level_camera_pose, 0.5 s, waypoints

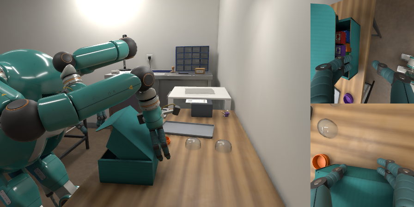R 18 306 643, 24 96 14, 3 14 -99, 70, tips 0 -44 145, 12 42 146, -12 43 146. L -216 246 692, 40 88 -27, -89 44 11, 46, tips 0 32 145, 12 -31 147, -12 -32 147. Base. Camera 363, 0 24 97, 100 2 0
R505577411524596514503514401070t500500500i500500500m500500500 L446561423540588473411544511046t500500500i500500500m500500500 B500500500

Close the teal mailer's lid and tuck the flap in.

R505577411524596514502514401070t500501500 L450553422540588473411544511046t500501500
